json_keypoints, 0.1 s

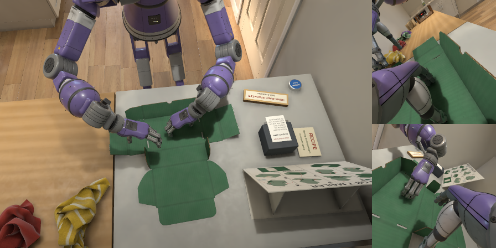R 539 -128 114, 15 8 -98, 20 97 11, 96, tips 15 -10 123, 21 104 124, 4 105 126, -12 105 122. L 464 23 16, 1 -1 -100, -7 100 -1, 75, tips 16 0 124, 21 -91 125, 5 -90 124, -12 -92 122. Base. Camera 963 -50 1030, -45 9 -89, 21 98 -1
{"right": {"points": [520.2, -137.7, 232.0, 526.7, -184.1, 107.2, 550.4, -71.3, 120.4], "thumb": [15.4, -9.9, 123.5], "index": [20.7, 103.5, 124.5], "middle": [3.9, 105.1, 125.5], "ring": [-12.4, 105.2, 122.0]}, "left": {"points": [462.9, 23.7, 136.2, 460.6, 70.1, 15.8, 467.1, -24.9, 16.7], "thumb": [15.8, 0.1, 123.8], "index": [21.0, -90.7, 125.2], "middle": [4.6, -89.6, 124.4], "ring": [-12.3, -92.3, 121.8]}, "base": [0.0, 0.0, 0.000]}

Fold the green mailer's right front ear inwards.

{"right": {"points": [499.7, -141.7, 230.3, 499.7, -177.3, 106.8, 533.3, -91.9, 116.7], "thumb": [15.4, 5.1, 124.5], "index": [20.7, 88.5, 125.5], "middle": [3.9, 94.1, 125.5], "ring": [-12.4, 94.2, 122.0]}, "left": {"points": [462.4, 24.8, 118.3, 459.0, 71.4, -1.6, 465.7, -21.3, -1.8], "thumb": [14.8, -3.6, 124.9], "index": [21.0, -91.2, 125.4], "middle": [3.8, -90.6, 125.8], "ring": [-12.2, -91.8, 122.1]}}
